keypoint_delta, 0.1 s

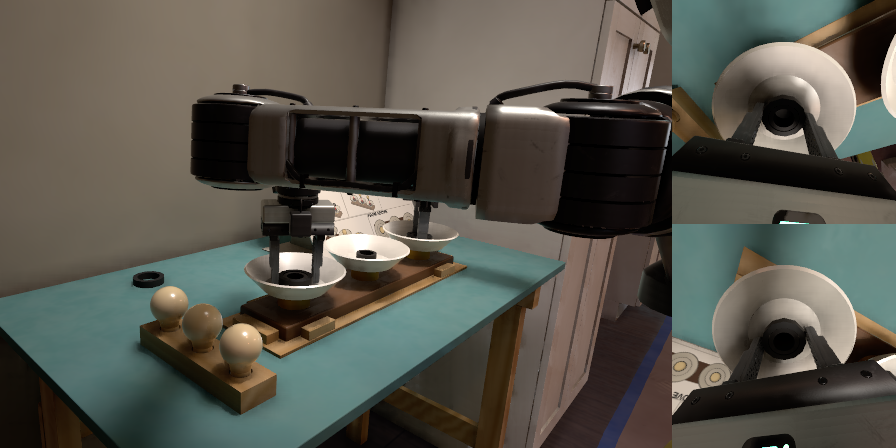R 199 287 1041, 0 100 0, -2 0 -100, 59. L -50 287 754, 0 100 0, 98 0 21, 55. Base. Camera 367, 1 25 97, 100 -6 0

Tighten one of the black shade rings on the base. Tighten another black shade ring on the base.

R499500500500500507500500492 L500500499511500502489500498 B500500500
